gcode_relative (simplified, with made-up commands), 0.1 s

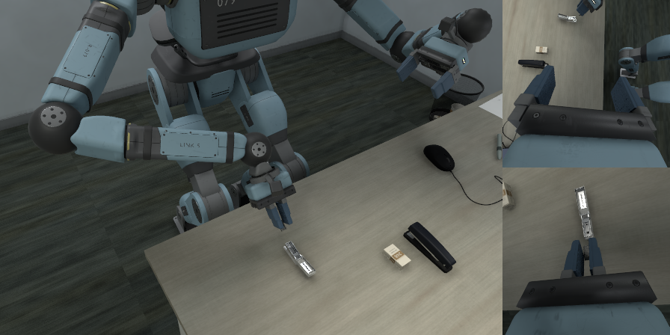R 609 -200 67, 65 4 -76, -8 -99 -12, 12. L 577 199 294, 1 -79 -61, -99 6 -9, 94. Camera 1046 -586 751, -61 42 -67, 54 84 3

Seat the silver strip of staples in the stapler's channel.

T1 G91 G1 X11.6 Y0.1 Z-2.0 A0.0 B0.0 C0.0 S9.5
